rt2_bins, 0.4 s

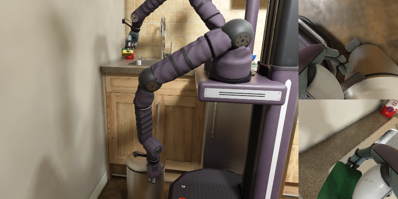R 647 -433 1003, 14 36 -92, 39 -88 -29, 73, tips 15 -3 140, 24 85 141, 7 84 141, -9 32 69, -22 32 62. L 416 -7 385, 26 -82 -51, 25 -46 86, 69, tips 15 0 140, 24 -84 141, 6 -84 140, -9 -32 70, -22 -32 62. Camera 229 1070 1098, 16 -95 -27, -98 -17 1

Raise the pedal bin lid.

0 85 190 126 162 138 171 127 128 128 128 128 128 128 128 128 128 128 128 128 128 128 128 135 112 124 128 128 128 100 128 128 128 128 128 128 128 128 128 128 128 128 128 128 128
